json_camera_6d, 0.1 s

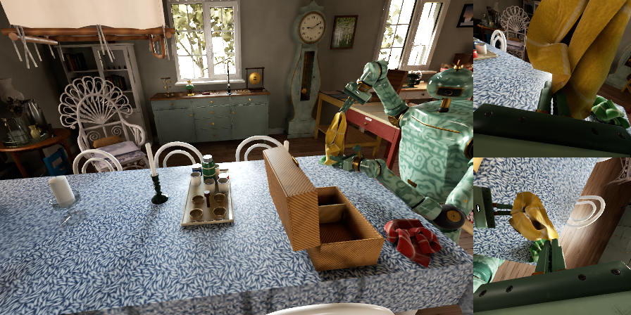R 518 -230 1083, -34 66 67, -69 -65 30, 2. L 490 -2 1136, -53 -24 81, 84 -27 47, 6. Base. Camera 683, -3 -90 -44
{"right": {"position": [0.518, -0.230, 1.083], "rotation": [-0.635, 0.363, -0.682, -0.695, -0.654, 0.299], "gripper": 0.002}, "left": {"position": [0.490, -0.002, 1.136], "rotation": [-0.105, -0.935, -0.340, 0.842, -0.265, 0.471], "gripper": 0.006}, "base": [0.000, 0.000, 0.000]}

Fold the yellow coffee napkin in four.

{"right": {"position": [0.518, -0.230, 1.083], "rotation": [-0.635, 0.363, -0.682, -0.695, -0.654, 0.299], "gripper": 0.004}, "left": {"position": [0.490, -0.003, 1.136], "rotation": [-0.096, -0.938, -0.332, 0.842, -0.255, 0.476], "gripper": 0.001}, "base": [0.000, 0.000, 0.000]}
